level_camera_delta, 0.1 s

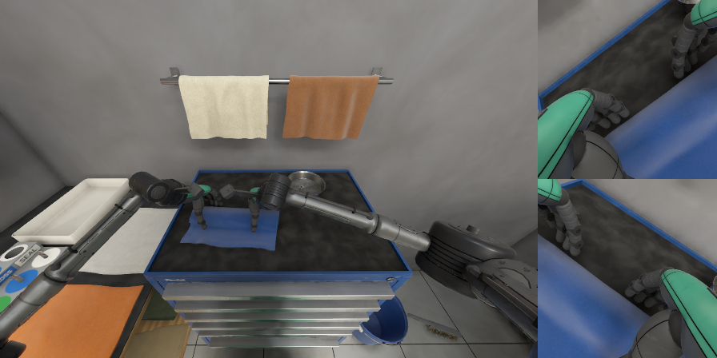R -52 442 382, -21 98 -2, -12 0 99, 84, tips 15 -3 124, 21 96 126, 4 96 125, -13 97 122, -27 94 108. L -184 440 390, 20 98 -5, -24 1 -97, 84, tips 15 3 124, 21 -96 125, 4 -96 125, -13 -97 122, -28 -97 106. Base. Head 0 36. Camera 580, 0 61 79, 100 0 0

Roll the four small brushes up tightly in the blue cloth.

R500509500500500500499t500500500i500500500m500500500r500500500l499504498 L500509501500500500499t500500500i500500500m500500500r500500500l500500500 B500500500 E499500
